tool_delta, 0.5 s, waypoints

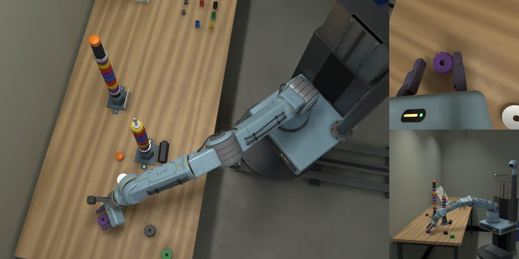R -321 1460 217, -68 67 -30, -39 1 92, 52. Base. Camera 2211, 1 94 34, 100 -1 0

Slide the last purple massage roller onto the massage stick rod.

R483500517500500500500 B500500500
